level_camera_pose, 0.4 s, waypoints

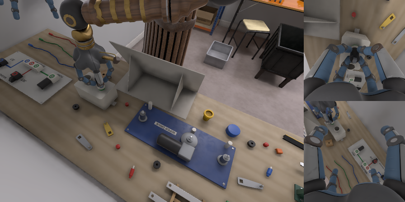R -491 307 689, 18 74 -64, -91 37 17, 195, tips 0 -110 179, 109 0 179, 0 109 179, -109 0 179. L -216 504 473, 0 100 0, 46 0 -89, 30, tips 0 25 178, 24 1 178, 0 -24 178, -24 0 178. Base. Camera 644, 3 81 59, 100 -4 0
R377577422518574436409537517195t500500500i500500500m500500500r500500500 L446626368500600500546500411030t500500500i500500500m500500500r500500500 B500500500

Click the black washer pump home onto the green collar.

L446620368500600500546500411058t500514500i514499500m500486501r485499501
